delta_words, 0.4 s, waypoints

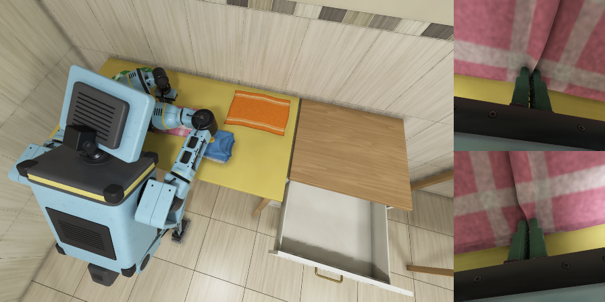R -376 950 590, 8 96 27, 98 -2 -21, 4. L -338 952 745, -2 100 -7, -98 0 21, 4. Base. Camera 1787, 0 90 43, 100 1 0

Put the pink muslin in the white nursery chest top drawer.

R up 12 tipaway 0 open 3 L left 1 up 12 away 1 tipaway 0 close 4 B500500500
